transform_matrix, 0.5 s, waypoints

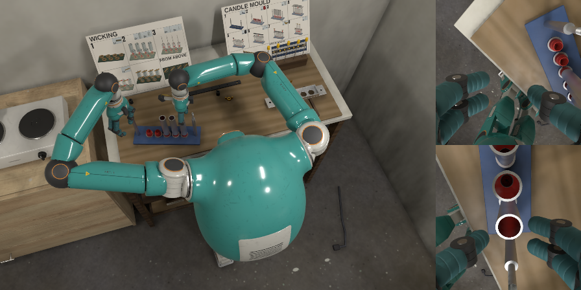R 350 150 1035, 3 5 -100, 96 -29 2, 35, tips 0 -26 146, 12 26 147, -12 25 147. L 323 365 1102, -5 1 -100, 69 -72 -4, 35, tips 0 26 145, 12 -25 147, -12 -26 147. Base. Camera -417 200 2193, 46 -11 -88, -27 -96 -2
right matrix: 0.292 0.956 0.031 0.350 0.955 -0.293 0.048 0.150 0.055 0.015 -0.998 1.035; gripper: 0.035; thumb: 0.000 -0.026 0.146; index: 0.012 0.026 0.147; middle: -0.012 0.025 0.147
left matrix: 0.724 0.688 -0.050 0.323 0.689 -0.725 0.007 0.365 -0.032 -0.039 -0.999 1.102; gripper: 0.035; thumb: 0.000 0.026 0.145; index: 0.012 -0.025 0.147; middle: -0.012 -0.026 0.147
base: 0.000 0.000 0.000

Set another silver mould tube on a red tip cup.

right matrix: 0.300 0.954 0.024 0.346 0.953 -0.301 0.043 0.044 0.048 0.010 -0.999 1.122; thumb: 0.000 -0.027 0.145; middle: -0.012 0.025 0.146
left matrix: 0.731 0.682 -0.026 0.424 0.682 -0.731 0.002 0.258 -0.017 -0.019 -1.000 1.089; middle: -0.012 -0.026 0.146
